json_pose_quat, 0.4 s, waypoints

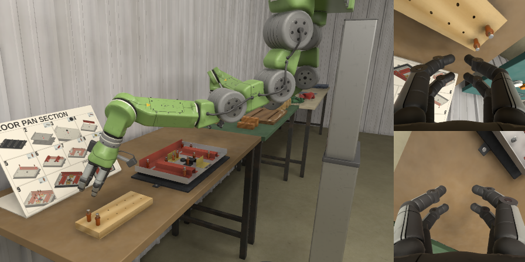R 494 -195 969, 0 0 -100, 72 69 0, 43, tips 19 -30 147, 18 30 147, -18 29 146, -18 -29 146. L 509 624 960, 37 19 -91, -46 89 -1, 15, tips 19 15 147, 18 -15 146, -18 -16 146, -18 16 146. Base. Camera -124 1178 1352, 45 -85 -27, -88 -47 2
{"right": {"position": [0.494, -0.195, 0.969], "rotation": [0.001, -0.394, -0.919, 0.002], "gripper": 0.043, "thumb": [0.019, -0.030, 0.147], "index": [0.018, 0.030, 0.147], "middle": [-0.018, 0.029, 0.146], "ring": [-0.018, -0.029, 0.146]}, "left": {"position": [0.509, 0.624, 0.960], "rotation": [0.209, -0.234, 0.948, 0.049], "gripper": 0.015, "thumb": [0.019, 0.015, 0.147], "index": [0.018, -0.015, 0.146], "middle": [-0.018, -0.016, 0.146], "ring": [-0.018, 0.016, 0.146]}, "base": [0.000, 0.000, 0.000]}

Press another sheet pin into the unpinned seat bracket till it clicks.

{"right": {"rotation": [0.002, -0.395, -0.919, 0.002], "thumb": [0.019, -0.029, 0.147], "ring": [-0.018, -0.028, 0.146]}, "left": {"position": [0.503, 0.665, 0.934], "rotation": [0.210, -0.234, 0.948, 0.052], "middle": [-0.018, -0.015, 0.146], "ring": [-0.018, 0.015, 0.146]}}
